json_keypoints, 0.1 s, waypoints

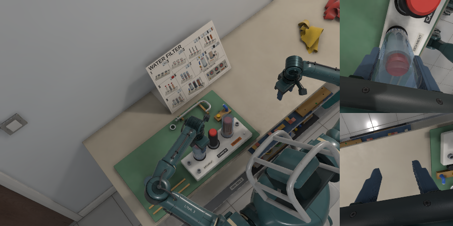R 361 -360 1063, 0 0 -100, 0 100 0, 54. L 452 67 985, 0 1 -100, -100 -7 0, 57. Base. Camera -39 374 2393, 44 -20 -88, -62 -78 -13
{"right": {"points": [360.5, -359.5, 1182.7, 361.0, -396.9, 1062.8, 360.9, -322.6, 1062.6]}, "left": {"points": [453.0, 65.9, 1104.5, 413.8, 63.8, 984.7, 490.9, 69.5, 984.4]}, "base": [0.0, 0.0, 0.000]}

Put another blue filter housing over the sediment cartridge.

{"right": {"points": [359.5, -359.1, 1182.5, 360.6, -396.2, 1062.5, 360.8, -321.9, 1062.5]}, "left": {"points": [452.6, 66.0, 1093.8, 418.4, 64.3, 974.0, 485.6, 69.2, 973.7]}, "base": [0.4, -0.4, 0.000]}
